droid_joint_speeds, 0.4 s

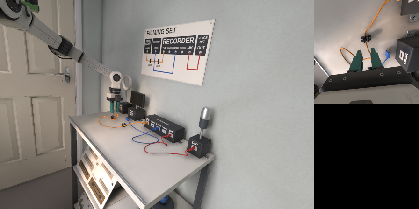R joints -56 77 113 74 -83 -65 67, 825 137 66, 0 0 -100, 100 1 0, 26. Torso joints 526. Base. Camera 354 -712 383, 69 68 -25, 72 -69 12

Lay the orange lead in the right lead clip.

[-0.05, 0.04, 0.02, 0.33, 0.10, -0.02, -0.90, 0.80, -0.002, 0.000, 0.000, 0.000]
